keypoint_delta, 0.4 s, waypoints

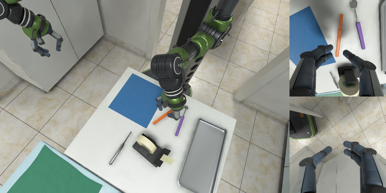R -359 527 471, 0 100 0, -87 0 -50, 29, tips 0 -23 145, 12 22 146, -12 22 146. L 128 593 235, -2 100 2, 60 3 -80, 25, tips 0 22 145, 12 -20 146, -12 -20 146. Base. Camera 669, 6 89 45, 100 -7 0

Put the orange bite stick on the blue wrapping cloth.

R500500500504500502496500498t500500500i500500500m500500500 L501560499504500497498500503t500500500i500500500m500500500
